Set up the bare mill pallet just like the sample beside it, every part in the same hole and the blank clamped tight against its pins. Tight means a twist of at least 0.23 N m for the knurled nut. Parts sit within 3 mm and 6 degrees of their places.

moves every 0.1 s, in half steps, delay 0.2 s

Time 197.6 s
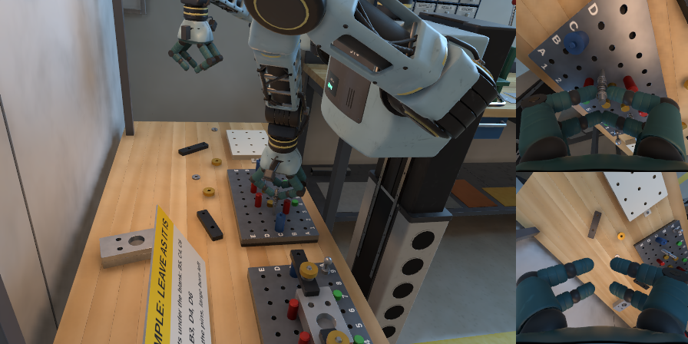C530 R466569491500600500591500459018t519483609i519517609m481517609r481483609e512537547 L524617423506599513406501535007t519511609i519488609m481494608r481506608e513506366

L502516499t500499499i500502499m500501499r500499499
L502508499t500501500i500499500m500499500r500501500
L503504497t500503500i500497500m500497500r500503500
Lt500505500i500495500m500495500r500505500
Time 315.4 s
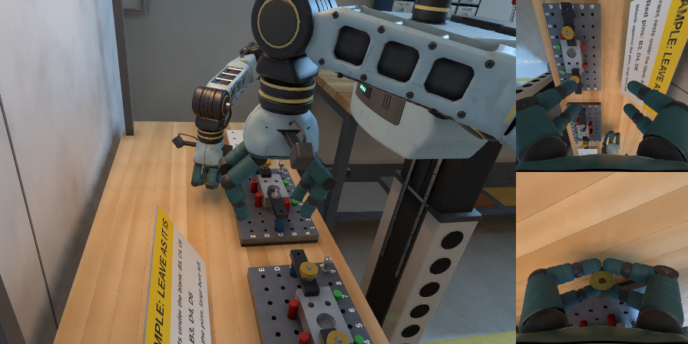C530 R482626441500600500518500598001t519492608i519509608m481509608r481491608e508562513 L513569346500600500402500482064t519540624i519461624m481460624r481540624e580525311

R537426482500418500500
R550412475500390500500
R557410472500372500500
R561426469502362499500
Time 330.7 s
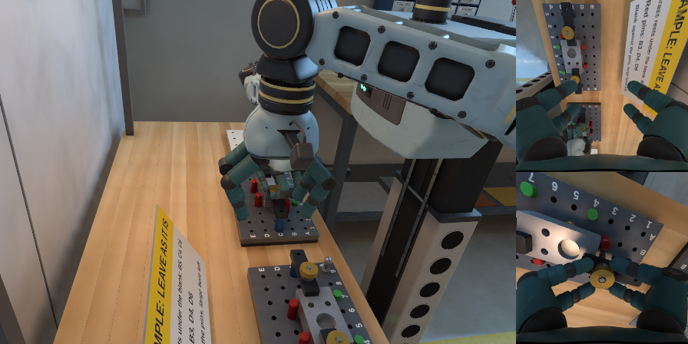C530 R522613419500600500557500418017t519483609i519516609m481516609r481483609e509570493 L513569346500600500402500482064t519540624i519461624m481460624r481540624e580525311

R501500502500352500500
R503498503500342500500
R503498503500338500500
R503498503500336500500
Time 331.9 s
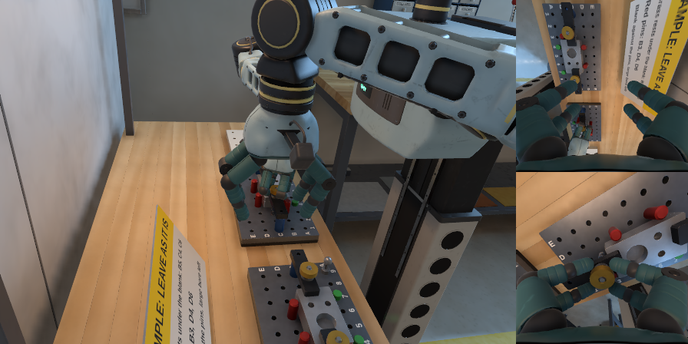C530 R522613418500600500505500600017t519483609i519516609m481516609r481484609e503554492 L513569346500600500402500482064t519540624i519461624m481460624r481540624e580525311

R503498503500336500500
R501500502499334498500
R501498502499334498500
R501500502500334500500
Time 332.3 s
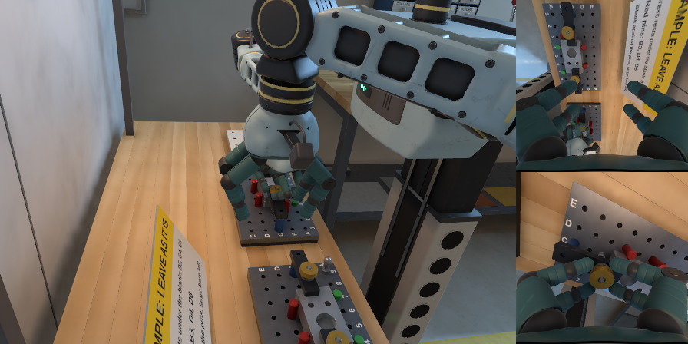C530 R522613419500600500426499567017t519483609i519516609m481516609r481484609e502550492 L513569346500600500402500482064t519540624i519461624m481460624r481540624e580525311

R500498503500336500500
R503498503500336500500
R501498502500336500500
R503500503500336500500
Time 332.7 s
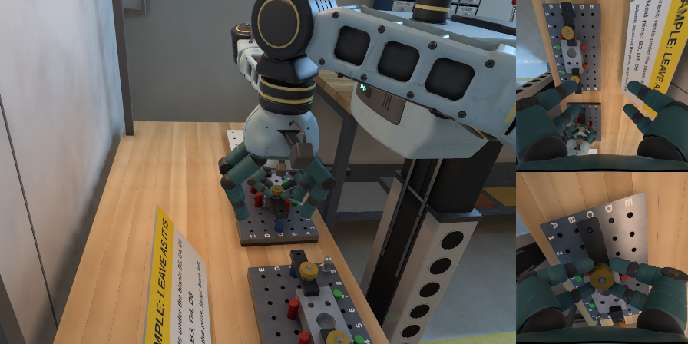C530 R522613418500600500401500485017t519483609i519516609m481516609r481484609e501546491 L513569346500600500402500482064t519540624i519461624m481460624r481540624e580525311

R501500502500336500500
R501500502500340500500t500505500i500495500m500495500r500505500
R501498502500360500500
R501498502500388500500t500505500i500495500m500495500r500505500
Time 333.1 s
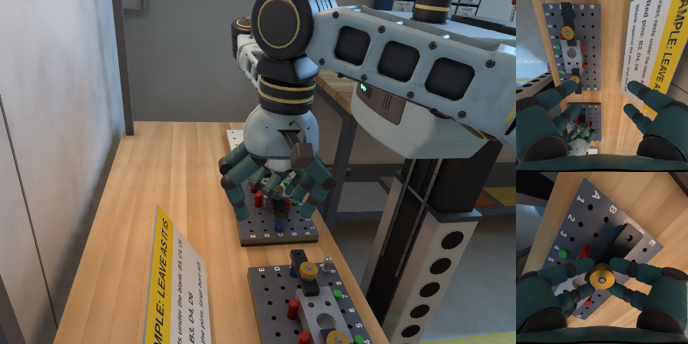C530 R522613419500600500440500420017t519483609i519516609m481516609r481484609e501544491 L513569346500600500402500482064t519540624i519461624m481460624r481540624e580525311

R503498503500430500500t500505500i500495500m500495500r500505500
R503500503500470500500t500499500i500495500m500499500r500500499
R503500503500514500500t500500499i500498499m500499499r500502499
R500500503500550500500t500502498i500497497m500497497r500504497
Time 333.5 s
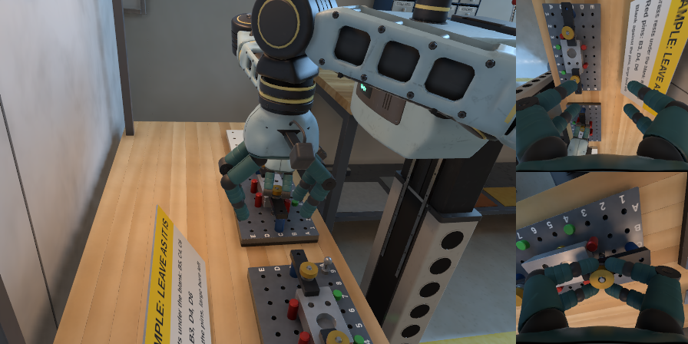C530 R522613418500600500493500400005t519490609i519511610m481510609r481489610e501542490 L513569346500600500402500482064t519540624i519461624m481460624r481540624e580525311

R501500504500592500500t500504497i500495495m500494496r500506496
R501498504500626500500m500494496
R503498503500648500500t500504498r500505497
R501498502500658500500i500495496
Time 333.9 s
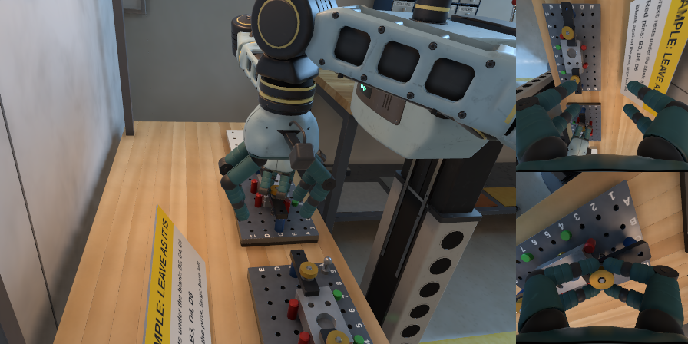C530 R522613418500600500457500410003t519490608i519509608m481510608r481491608e501543491 L513569346500600500402500482064t519540624i519461624m481460624r481540624e580525311

R501498502500662500500m500494497r500505497
R501498502500662500500i500495497
R501498502498664501500
R503498503498664501500i500495497r500505497
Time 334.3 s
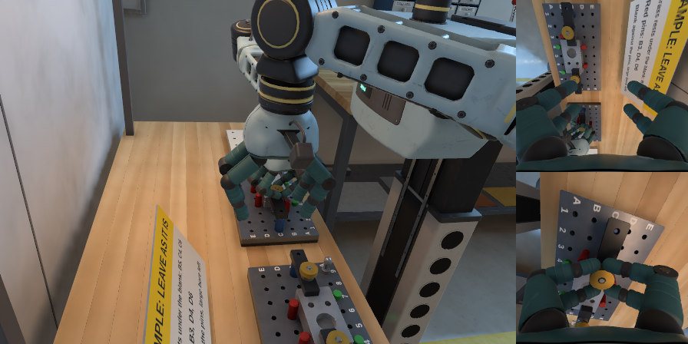C530 R522613418500600501404500473001t519491608i519508608m481509608r481491608e501546491 L513568346500600500402500482064t519540624i519461624m481460624r481540624e580525311

R503498503498664501500
R503498503500664500500
R503498503500664500500
R501498502500664500500
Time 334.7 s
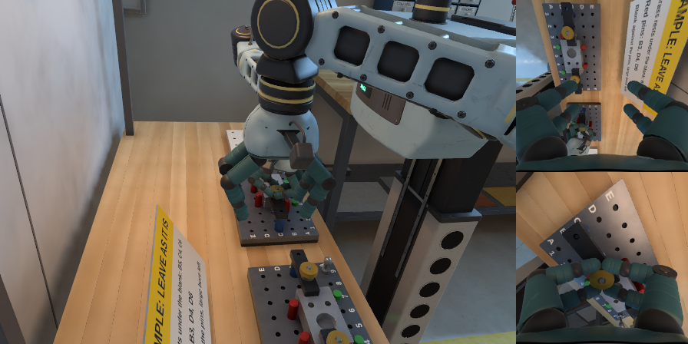C530 R522613418500600500418500557001t519491608i519508608m481508608r481492608e502550492 L513569346500600500402500482064t519540624i519461624m481460624r481540624e580525311

R501498502498664501500
R501498502500664503500
R501498502500662500500
R501498502500662500500
